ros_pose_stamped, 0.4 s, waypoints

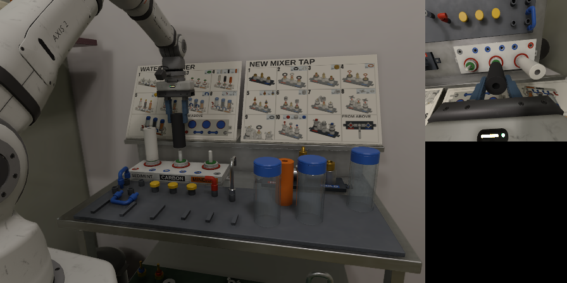R 715 75 189, 0 0 -100, -8 100 0, 41. Camera -92 -338 343, 91 33 -25, 33 -94 -4
pose: {position: {x: 0.7152, y: 0.0745, z: 0.1887}, orientation: {x: -0.041, y: 0.999, z: 0.001, w: 0.000}}
gripper: {position: 0.0412}

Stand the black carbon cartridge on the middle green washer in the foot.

pose: {position: {x: 0.7156, y: 0.0745, z: 0.1756}, orientation: {x: -0.041, y: 0.999, z: 0.001, w: 0.000}}
gripper: {position: 0.0340}
